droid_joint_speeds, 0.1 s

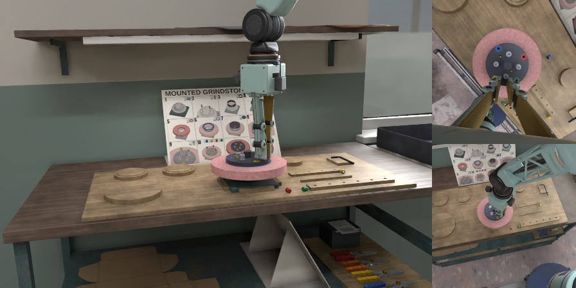R joints -35 26 120 0 34 -8, 543 359 120, 1 0 -100, 69 -72 1, 18. Torso joints 25. Base. Camera -510 732 381, 95 -21 -21, -23 -97 -3

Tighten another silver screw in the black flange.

[0.03, 0.07, -0.14, 0.00, 0.07, -0.03, 0.90, 0.000, 0.000, 0.000, 0.00]
